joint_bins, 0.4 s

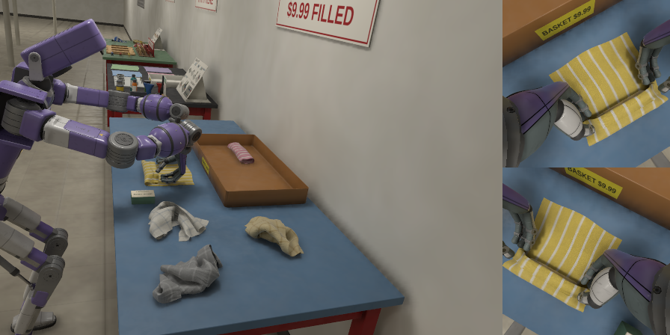R joints 107 21 -68 62 87 -102 45, 531 -77 41, -80 18 -58, 59 4 -80, 16, tips 15 31 124, 21 62 125, 4 63 125, -13 63 122. L joints 111 22 -77 60 93 -99 42, 535 85 42, -80 -16 -58, -59 6 80, 16, tips 15 -31 124, 21 -63 125, 4 -63 125, -13 -63 122. Torso joints 328. Base. Camera 329 -1541 694, 34 86 -37, 94 -32 12

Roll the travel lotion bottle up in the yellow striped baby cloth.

133 136 132 147 115 144 130 66 128 125 128 128 131 128 128 131 128 128 131 128 133 139 133 149 115 145 132 66 128 130 128 128 124 128 128 124 128 128 124 128 128 128 128 128
